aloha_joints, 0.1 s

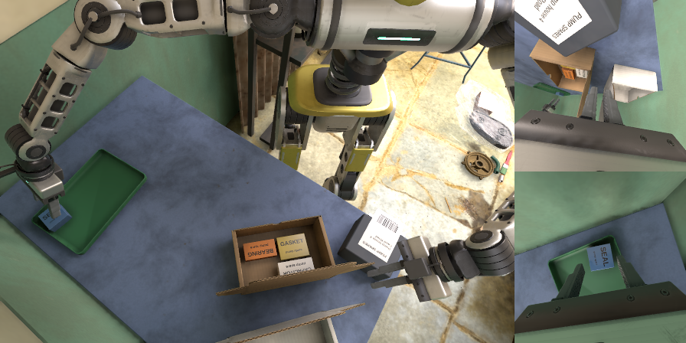R joints 38 88 -80 53 119 -33 -5, 300 -756 78, 31 -27 -91, -65 -76 0, 60. L joints 52 34 -65 93 83 -54 145, 478 12 146, 13 -69 -71, 98 19 0, 12. Torso joints 466. Base. Camera 553 -257 802, -44 3 -90, 0 100 3
[0.912, 0.588, -1.137, 1.629, 1.450, -0.943, 2.538, 0.11, 0.672, 1.542, -1.403, 0.930, 2.078, -0.573, -0.079, 0.54, 0.466, 0.000, 0.000, 0.000]

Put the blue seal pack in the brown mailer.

[0.912, 0.588, -1.137, 1.629, 1.450, -0.943, 2.539, 0.11, 0.665, 1.532, -1.406, 0.919, 2.093, -0.563, -0.085, 0.54, 0.466, 0.000, 0.000, 0.000]
